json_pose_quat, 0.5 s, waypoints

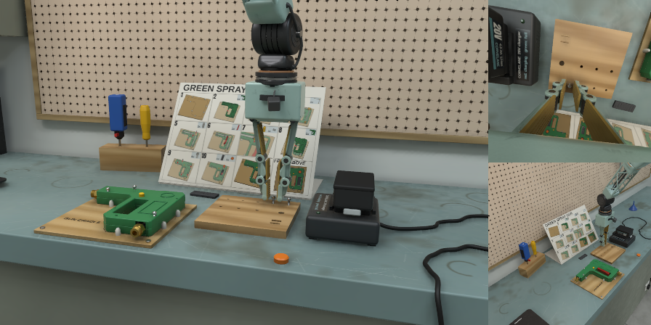R 884 -211 50, 0 0 -100, -1 100 0, 20. Camera -65 -395 349, 94 25 -24, 26 -97 1
{"arm": {"position": [0.884, -0.211, 0.050], "rotation": [0.001, -0.004, 1.000, -0.002], "gripper": 0.020}}

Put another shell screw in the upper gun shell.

{"arm": {"position": [0.883, -0.211, 0.051], "rotation": [0.000, -0.004, 1.000, -0.001], "gripper": 0.000}}
